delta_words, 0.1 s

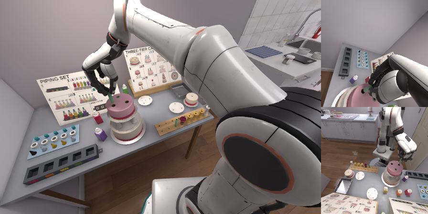R -221 320 409, 0 100 0, -100 0 10, 4, tips 21 52 176, 33 76 177, 8 79 177, -14 61 79, -31 60 72. Base. Camera 1459, 0 72 70, 100 0 0

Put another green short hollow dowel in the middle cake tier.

R down 6 tipleft 1 close 4t500510497i499496498m500495498r500500500l501499500 B500500500
